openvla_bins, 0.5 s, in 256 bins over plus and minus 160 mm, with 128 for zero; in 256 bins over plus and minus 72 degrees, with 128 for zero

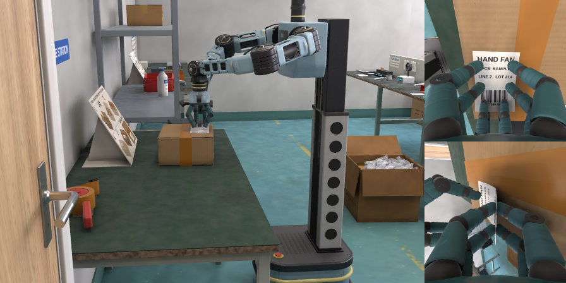R -49 -81 2099, 1 76 -65, 0 65 76, 0, tips 19 -4 130, 19 6 130, -19 5 130, -19 -5 130. L -50 -74 2031, 1 97 25, -100 1 0, 32, tips 19 25 131, 19 -24 131, -19 -23 131, -19 24 131. Base. Camera 1328, -1 -97 -25

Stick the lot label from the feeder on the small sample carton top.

128 128 128 128 128 128 0 128 128 128 128 128 128 128 128 128 128 128 128 128 141 132 128 128 128 74 128 128 128 128 128 128 128 128 128 128 128 128 128 128 128
